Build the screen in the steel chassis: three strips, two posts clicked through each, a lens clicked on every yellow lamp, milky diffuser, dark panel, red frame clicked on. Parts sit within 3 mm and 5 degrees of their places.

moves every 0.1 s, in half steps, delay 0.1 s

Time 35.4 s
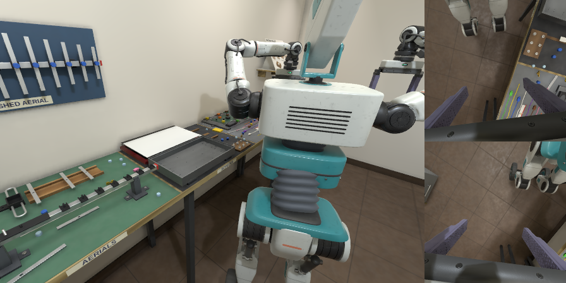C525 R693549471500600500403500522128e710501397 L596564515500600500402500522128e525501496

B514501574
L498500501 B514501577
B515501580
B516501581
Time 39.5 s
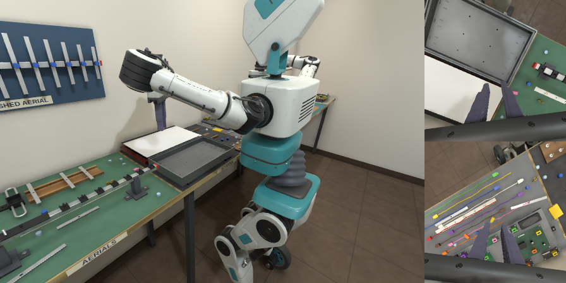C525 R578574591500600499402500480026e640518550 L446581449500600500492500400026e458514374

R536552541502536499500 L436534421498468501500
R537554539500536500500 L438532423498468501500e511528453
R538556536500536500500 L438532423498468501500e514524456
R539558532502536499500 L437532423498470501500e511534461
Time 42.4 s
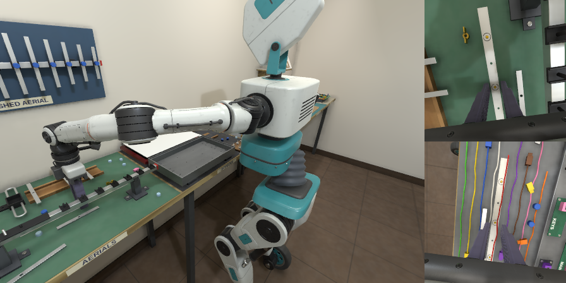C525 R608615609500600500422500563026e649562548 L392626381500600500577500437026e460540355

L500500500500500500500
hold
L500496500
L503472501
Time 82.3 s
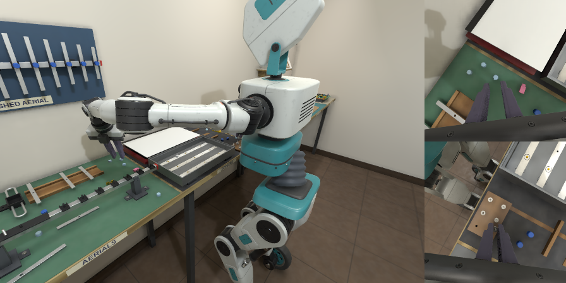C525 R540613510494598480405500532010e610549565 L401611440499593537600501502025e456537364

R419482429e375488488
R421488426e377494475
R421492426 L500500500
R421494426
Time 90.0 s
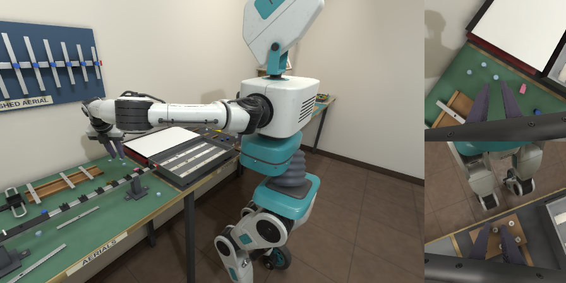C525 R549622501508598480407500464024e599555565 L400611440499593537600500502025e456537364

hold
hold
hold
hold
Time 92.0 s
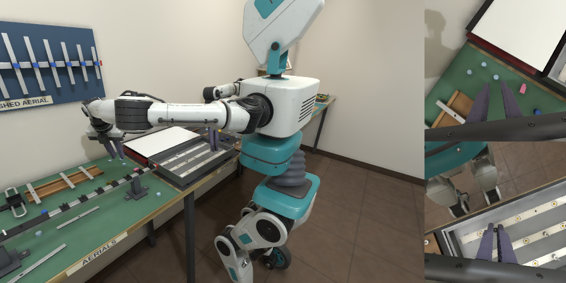C525 R505614460509598481407501464010e541551535 L400611440499593537600500502025e456536364

hold
hold
hold
R498506501
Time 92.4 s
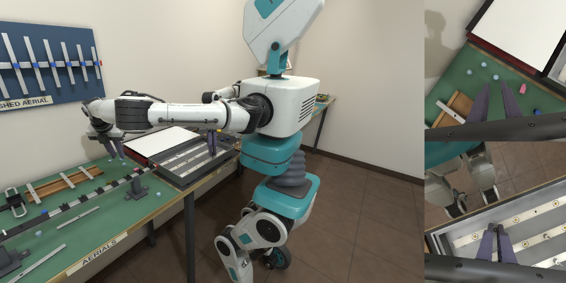C525 R505617460508598481407500464010e541551535 L400611440499593537600500502025e456536364

R497514499
R499518498
R500518500
R501520502
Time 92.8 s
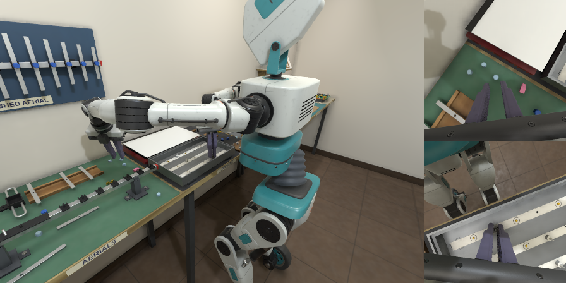C525 R504619460508598481407500464010e541553535 L400611440499593537600500502025e456536364

R501528502
R501528502
hold
R501516502
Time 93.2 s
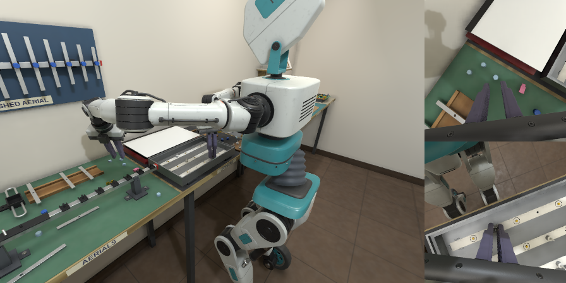C525 R504620459508598480407500464010e541553535 L401611440499593538600501502025e456536364

R501506502
R499500503
R499494503
hold
hold
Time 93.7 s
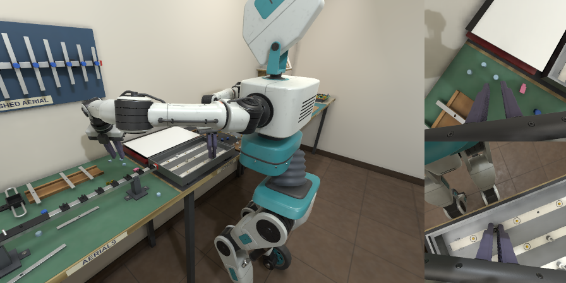C525 R504620460508598481407500464010e541553535 L400611440499593537600500502025e456536364

R499496503500500500514
hold
R499498503
hold
hold
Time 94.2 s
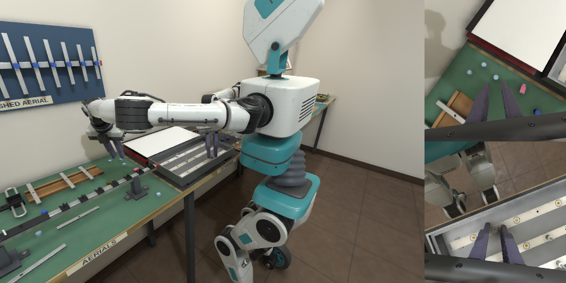C525 R504619460508598481407501464024e541553535 L400611440499593537600500502025e456536364

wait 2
R500498500
R500494500
R502488499
R505472509501500502500
R509458522503502501500
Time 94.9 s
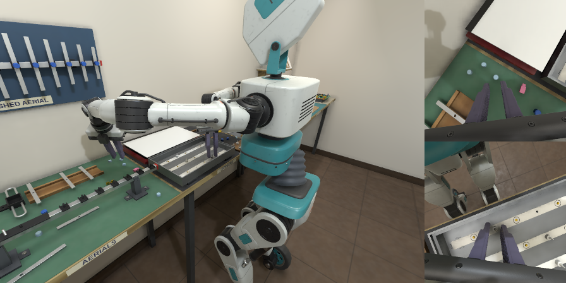C525 R505617460508598481407500464024e542551536 L400611440499593537600500502025e456536364

R526456544507506502500
R545464566509508503500
R555478577509508503500
R558490580509508501500
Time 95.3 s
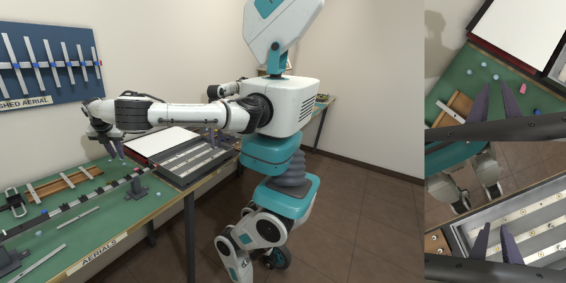C525 R512609471504599486405499468024e551545546 L400611440499593538600500502025e456536364

R560498580509508501500
R563502581509508501500
R563506581510508499500
R560508580510508499500
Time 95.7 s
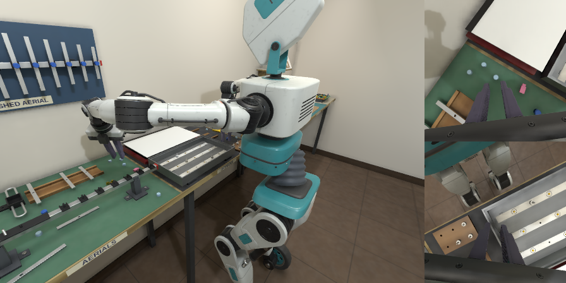C525 R523608487501600491404499474024e564544556 L400611440499593538600500502025e456536364

R560510578511506501500
R558516574509506501500
R544524555506506500500e570502518
R525528534506504498500
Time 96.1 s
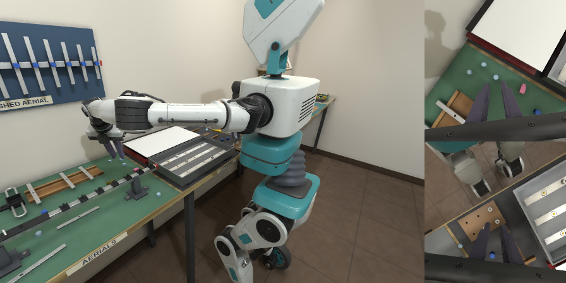C525 R537610504500600498402499479024e584545564 L400611440499593538600500502025e456536364

R509518516
R503508503
hold
hold
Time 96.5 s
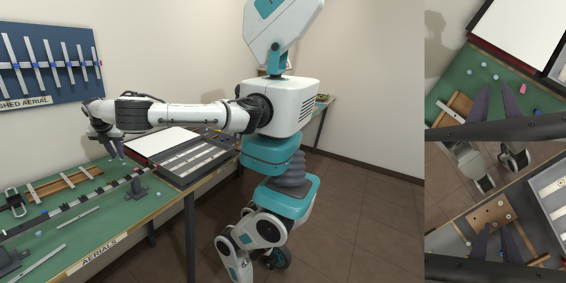C525 R540615508500600500402500481024e590546565 L400611440499593537600500502025e456537364

R500518500
R500536500
R500538500
R498528501501500502500
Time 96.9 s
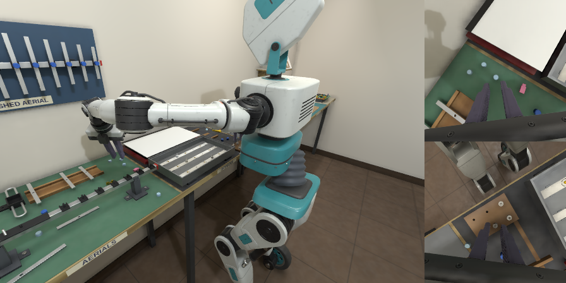C525 R540619508501600500402501481024e589548565 L400611440499593537600500502025e456537364

R500516500
hold
hold
R500500500500500500476
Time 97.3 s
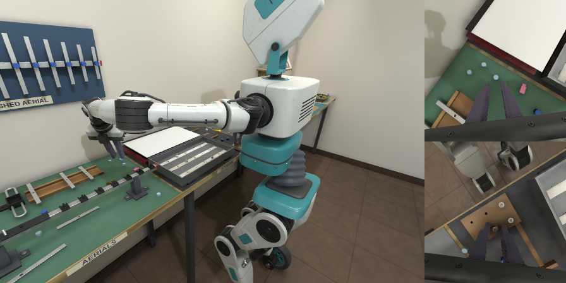C525 R540622508500600500402500481024e590550565 L400611440499593537600500502025e456537364

hold
hold
hold
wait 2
R498496501
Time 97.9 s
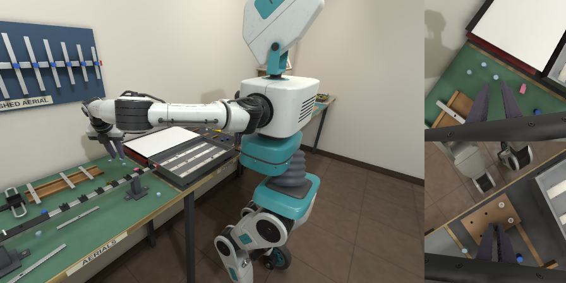C525 R540623508500600500402500481010e590550565 L400611440499593537600500502025e456537364

R493476498
R483456493
R459452481
R430458469
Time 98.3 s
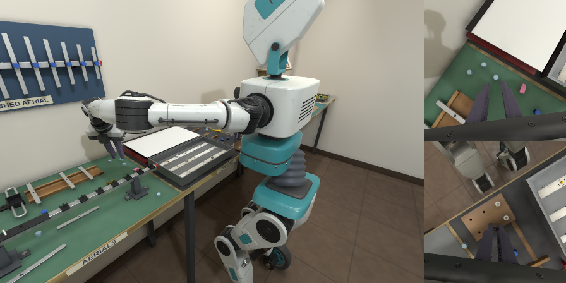C525 R536615506500600500402500481010e584546564 L401611440499593537600501502025e456537364

R415468461
R410476461
R410484461e419488460
R410490459e423486455
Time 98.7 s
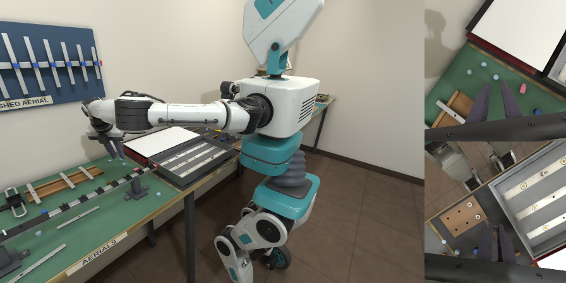C525 R519609499501600500402501481010e568544558 L400611440499593537600500502025e456537364

R408492459
R408494459
R408498459
R408504461
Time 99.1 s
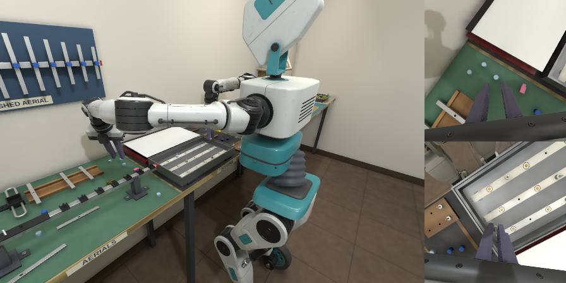C525 R499608490501600500402501481010e551542546 L400611440499593537600501502025e456537364

R411516463
R420528466
R445540477
R472544490
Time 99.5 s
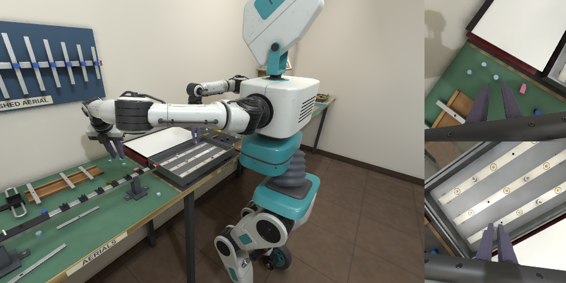C525 R480613482501600500402501481010e537545530 L400611440499593537600500502025e456537364

R489530497
hold
hold
hold
R501508502
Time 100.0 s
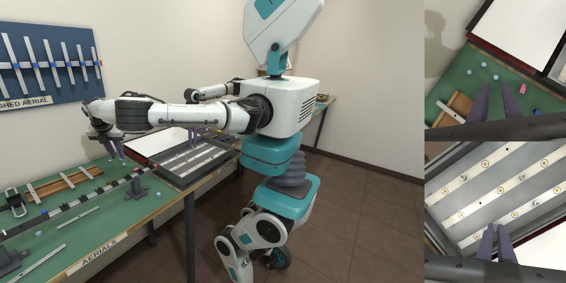C525 R478617481500600500402500481010e536547529 L400611440499593537600500502025e456537364

R501516502
R501518502
R502518499
R500520500
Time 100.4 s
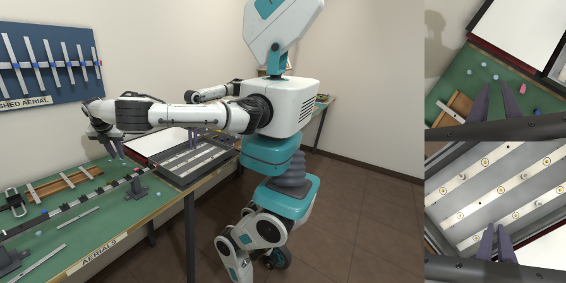C525 R478619481500600500402500480010e536548529 L400611440499593537600500502025e456537364

R500530500
R501530502
R501528502
R501520502
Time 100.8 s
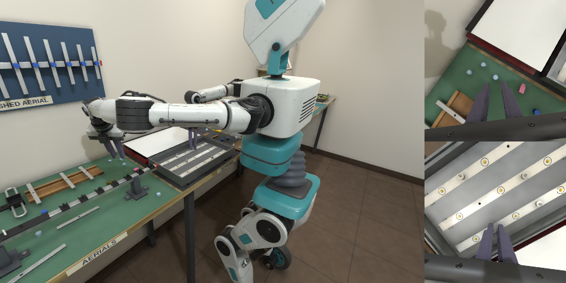C525 R478620481499600500402500481010e536548529 L401611440499593538600501502025e456537364

R501512502
R501504502
R501500502
R501498502
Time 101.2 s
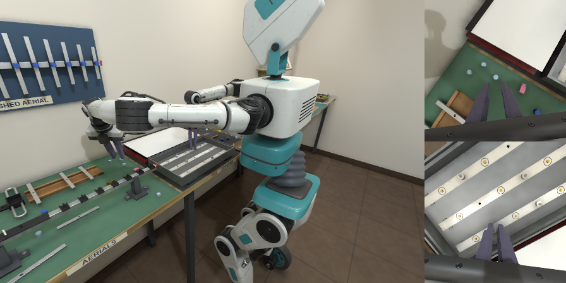C525 R478620481500600500402500480010e536548529 L400611440499593537600500502025e456537364

hold
hold
R501498502500500500514
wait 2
R501500502
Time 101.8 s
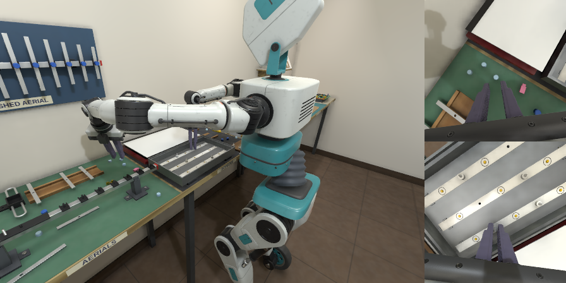C525 R478620481500600500402500481012e536548529 L400611440499593538600500502025e456537364

R500500500
hold
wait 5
R500498500
R500496500
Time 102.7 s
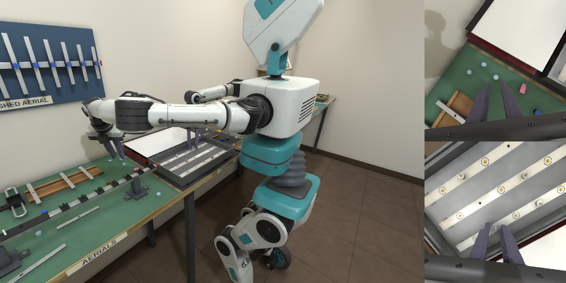C525 R479620481500600500402500481024e536548529 L400611440499593537600500502025e456537364

R500492500
R506480500
R516460504497500499500
R538454509496500499500
